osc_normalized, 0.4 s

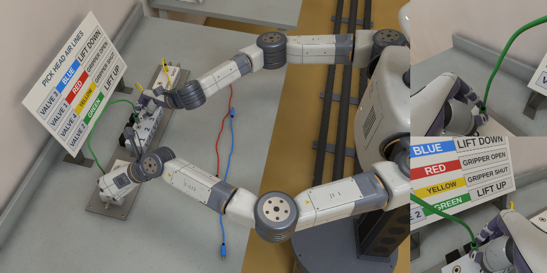R 812 -25 101, 56 37 -74, 59 -80 4, 2, tips 15 35 124, 15 59 126, 7 45 64, -10 43 57, -22 42 52. L 846 217 101, 45 -44 -78, -69 -73 1, 2, tips 15 -36 124, 16 -60 126, 6 -45 63, -10 -43 56, -21 -42 52. Base. Camera 480 794 1099, 8 -61 -79, -99 -13 -1

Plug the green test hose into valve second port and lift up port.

[0.000, 0.002, -0.062, -0.010, -0.002, 0.004, 1.00, 0.000, 0.000, 0.000, 0.000, 0.000, 0.000, 0.000, 0.000, 0.000, 0.000, 0.000, 0.000, 0.000, 0.000, 0.000, 0.001, 0.001, -0.061, 0.019, -0.036, -0.001, 0.99, 0.000, 0.000, 0.000, 0.000, 0.000, 0.000, 0.000, 0.000, 0.000, 0.000, 0.000, 0.000, 0.000, 0.000, 0.000, 0.000, 0.000, 0.000]
